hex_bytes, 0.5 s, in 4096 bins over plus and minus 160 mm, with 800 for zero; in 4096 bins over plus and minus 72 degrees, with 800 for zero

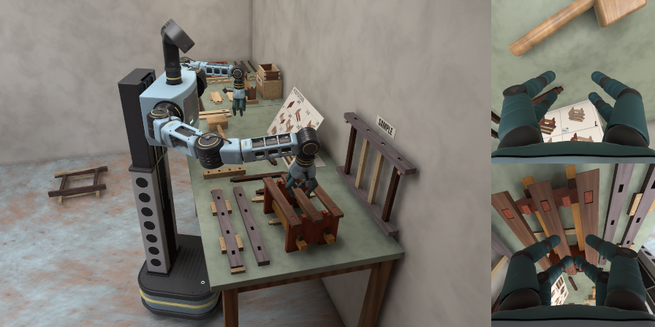R 184 774 1072, -3 98 22, -99 0 -13, 35, tips 18 -25 131, 19 25 131, -19 8 131, -19 -8 131. L -34 858 1918, 0 100 -2, 21 2 98, 50, tips 19 33 131, 19 -33 131, -19 -33 131, -19 33 131. Base. Camera 1010, 0 53 85, 100 0 0

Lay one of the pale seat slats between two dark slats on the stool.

800800800800800800B14800800800800800800800800800800800800D1AC6584E7FD8007038BA800800800800800800800800800800800800800800800
